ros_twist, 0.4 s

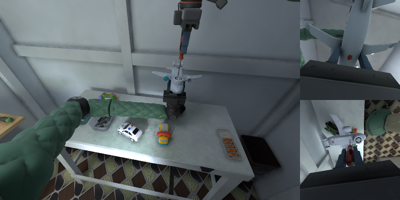R 626 -31 546, 2 0 -100, -99 -11 -2, 22. L 650 -28 397, 0 0 100, 0 100 0, 51. Base. Head 9 39. Camera 149 13 685, 76 13 -64, 16 -99 0

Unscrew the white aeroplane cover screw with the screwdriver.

right_twist: {linear: {x: -0.002, y: 0.001, z: 0.001}, angular: {x: 0.05, y: 0.01, z: -2.11}}
right_gripper: {position: 0.000}
left_twist: {linear: {x: 0.000, y: 0.001, z: 0.000}, angular: {x: 0.00, y: 0.00, z: 0.00}}
left_gripper: {position: 0.041}
cmd_vel: {linear: {x: 0.000, y: 0.000}, angular: {z: 0.000}}
head: {pan: 0.00, tilt: 0.00}
